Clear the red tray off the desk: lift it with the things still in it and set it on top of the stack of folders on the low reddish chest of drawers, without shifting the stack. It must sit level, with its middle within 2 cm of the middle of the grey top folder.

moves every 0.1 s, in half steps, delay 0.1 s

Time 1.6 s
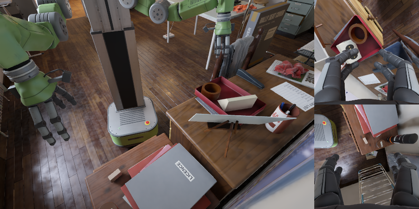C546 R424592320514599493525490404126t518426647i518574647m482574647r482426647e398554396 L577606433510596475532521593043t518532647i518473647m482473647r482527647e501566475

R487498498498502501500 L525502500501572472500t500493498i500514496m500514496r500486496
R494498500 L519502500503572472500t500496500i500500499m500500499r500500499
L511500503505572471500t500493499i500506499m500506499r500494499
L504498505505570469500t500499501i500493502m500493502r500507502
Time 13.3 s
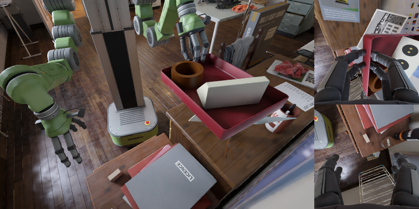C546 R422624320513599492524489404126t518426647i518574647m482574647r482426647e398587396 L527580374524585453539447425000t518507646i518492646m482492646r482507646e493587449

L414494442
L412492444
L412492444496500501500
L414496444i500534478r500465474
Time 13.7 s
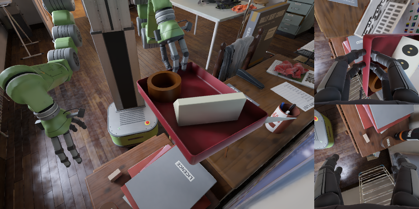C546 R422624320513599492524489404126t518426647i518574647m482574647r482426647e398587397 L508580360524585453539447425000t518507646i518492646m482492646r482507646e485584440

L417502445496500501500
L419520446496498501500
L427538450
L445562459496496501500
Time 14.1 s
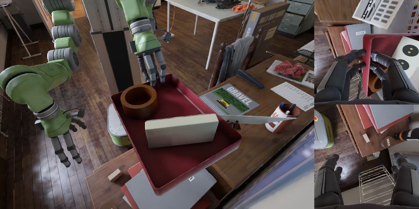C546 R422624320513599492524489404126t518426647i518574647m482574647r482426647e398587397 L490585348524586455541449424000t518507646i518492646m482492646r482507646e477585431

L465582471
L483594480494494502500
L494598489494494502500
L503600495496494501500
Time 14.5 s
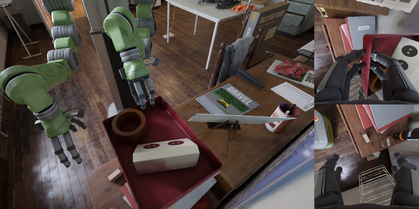C546 R422624320513599492524489404126t518426647i518574647m482574647r482426647e398587397 L485605342525586456544450426000t518507646i518492646m482492646r482507646e475596432

L508602498496494499500
L512602498496494499500
L513602500494496500500
L515602501494494500500
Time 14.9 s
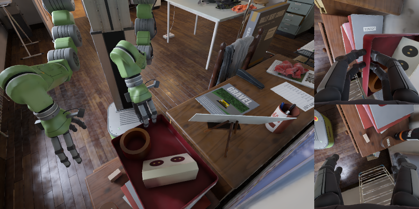C546 R422624320513599492524489404126t518426647i518574647m482574647r482426647e398587397 L486628340527587458548450428000t518507646i518492646m482492646r482507646e475607437

L516600503496494499500
L518600503496494499500
L518598503494494500500
L518592505
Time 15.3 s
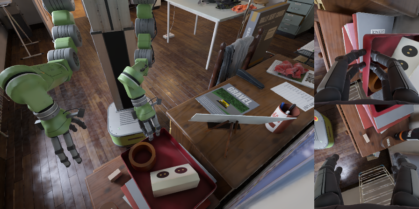C546 R422624320513599492524489404126t518426647i518574647m482574647r482426647e398587397 L489651340528587459551450430000t518507646i518492646m482492646r482507646e476613441

L518584505496496499500
L516572505496496499500
L514558504495496497500
L509538503
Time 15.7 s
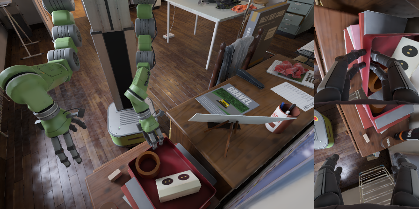C546 R422624320513599492524489404126t518426647i518574647m482574647r482426647e398587397 L492668340530587460553450431000t518507646i518492646m482492646r482507646e477616443

L506520504494498500500
L504506505
hold
hold
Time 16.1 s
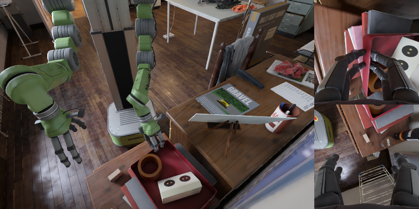C546 R422624320513599492524489404126t518426647i518574647m482574647r482426647e398587397 L492671340530587460554450432000t518507646i518492646m482492646r482507646e477617443

L501496502
hold
L503498503
L504500505498502501500
L504502505499502503500i500533479m500534478r500464473
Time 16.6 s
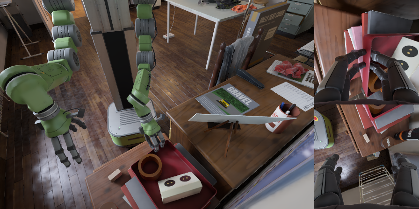C546 R422624320513599492524489404126t518426647i518574647m482574647r482426647e398587397 L493671341529587460554451431000t518507646i518492646m482492646r482507646e478617443

L503502503
L503504503496500501500
L499504504
L499504503
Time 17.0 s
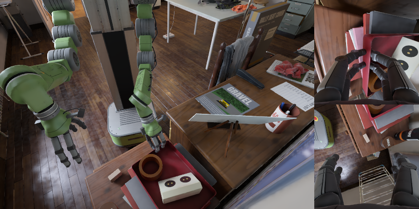C546 R422624320513599492524489404126t518426647i518574647m482574647r482426647e398587397 L493673341527588461554453431000t518507646i518492646m482492646r482507646e478617443

L499506503
L499506503
L499506503
L501496502
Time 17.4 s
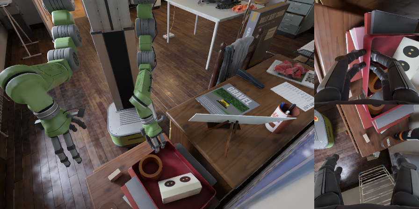C546 R422624320513599492524489404126t518426647i518574647m482574647r482426647e398587397 L493675341527588461554452431000t518507646i518492646m482492646r482507646e478617443

hold
hold
hold
hold
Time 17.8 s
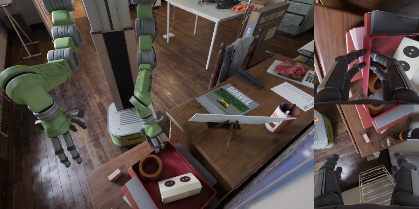C546 R422624320513599492524489404126t518426647i518574647m482574647r482426647e398587397 L493674341527588461554452431000t518507646i518492646m482492646r482507646e478617443

hold
L501496502500500500500t500481489i500526486m500526485r500471481
Lt500493497i500509496m500510496r500489495
Lt500501500i500499500m500499500r500501500
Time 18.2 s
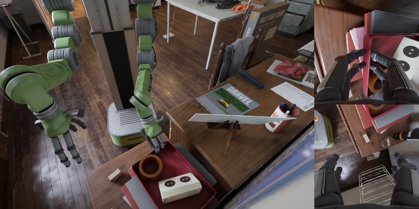C546 R422624320513599492524489404126t518426647i518574647m482574647r482426647e398587397 L493674341526589462555454430000t518508646i518492646m482492646r482507646e478616442

L499496503t500501500m500499500r500501500
L499494503t500502500i500498500m500498500r500502500
L501492502t500502500i500498500m500498500
L501482502t500505500i500494500m500495500r500506500
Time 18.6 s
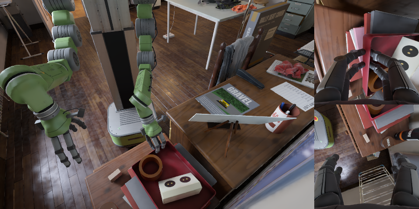C546 R422624320513599492524489404126t518426647i518574647m482574647r482426647e398587397 L493673341527588461554453431005t518510647i518489646m482489646r482510647e478617443

L499470503t500511500i500489500m500489500r500512500
L496450508t500515500i500484500m500484500r500516500
L490430514t500517500i500482501m500482501r500518500
L478430530t500517500i500482500m500482500r500518500
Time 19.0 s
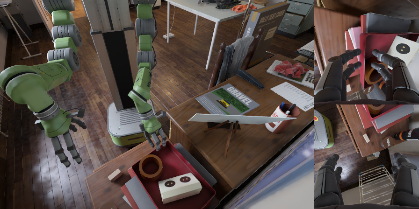C546 R422624320513599492524489404126t518426647i518574647m482574647r482426647e398587396 L492663342527588460554452431036t518526647i518474646m482474647r482525647e478616444

L468440544i500488500
L464450550
L465458549
L474472538
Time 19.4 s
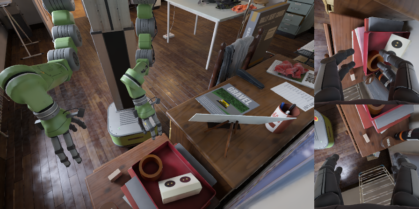C546 R422624320513599492524489404126t518426647i518574647m482574647r482426647e398587396 L485651352527588460554452431059t518537647i518463646m482462646r482537647e476617451

L483482525
L491492511
L497498505
hold
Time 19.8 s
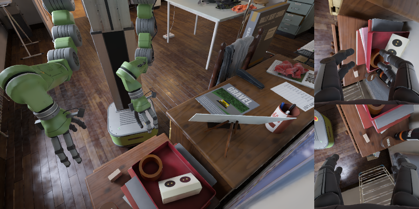C546 R422624320513599492524489404126t518426647i518574647m482574647r482426647e398587396 L483649355527588461554452431059t518538647i518462646m482462646r482537647e475617453

hold
hold
hold
hold
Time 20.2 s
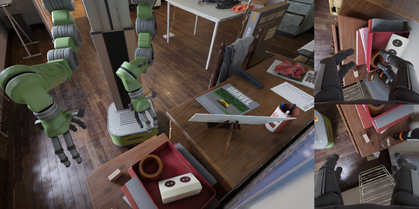C546 R422624320513599492524489404126t518426647i518574647m482574647r482426647e398587396 L483649355527588461554452431059t518538647i518462646m482462646r482537647e475617453

hold
hold
hold
hold
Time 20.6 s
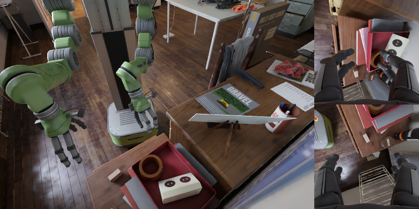C546 R422624320513599492524489404126t518426647i518574647m482574647r482426647e398587396 L483649355527588461554453431059t518538647i518462646m482462646r482537647e475617453

done
